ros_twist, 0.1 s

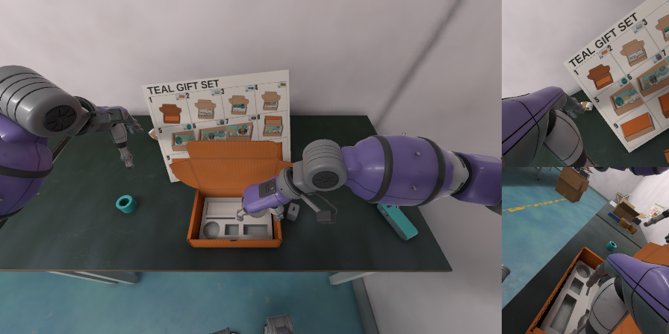R 337 -71 93, 0 1 -100, 19 98 1, 52, tips 15 1 124, 15 92 125, 6 44 74, -10 40 66. L 534 203 207, 0 0 -100, -100 0 0, 96, tips 15 12 123, 21 -106 124, 4 -106 125, -13 -107 122. Base. Head -11 53. Camera 158 -15 556, 58 -12 -80, -20 -98 0

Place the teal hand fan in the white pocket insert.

right_twist: {linear: {x: -0.031, y: -0.268, z: -0.003}, angular: {x: 0.03, y: 0.05, z: 0.08}}
right_gripper: {position: 0.053}
right_thumb: {thumb_x: 0.000, thumb_y: 0.000, thumb_z: 0.000}
right_index: {index_x: 0.000, index_y: 0.000, index_z: 0.000}
right_middle: {middle_x: 0.000, middle_y: 0.000, middle_z: 0.000}
right_ring: {ring_x: 0.000, ring_y: 0.000, ring_z: 0.000}
left_twist: {linear: {x: 0.000, y: 0.000, z: 0.000}, angular: {x: 0.00, y: 0.00, z: 0.00}}
left_gripper: {position: 0.096}
left_thumb: {thumb_x: 0.000, thumb_y: 0.000, thumb_z: 0.000}
left_index: {index_x: 0.000, index_y: 0.000, index_z: 0.000}
left_middle: {middle_x: 0.000, middle_y: 0.000, middle_z: 0.000}
left_ring: {ring_x: 0.000, ring_y: 0.000, ring_z: 0.000}
cmd_vel: {linear: {x: 0.000, y: 0.000}, angular: {z: 0.00}}
head: {pan: 0.00, tilt: 0.00}
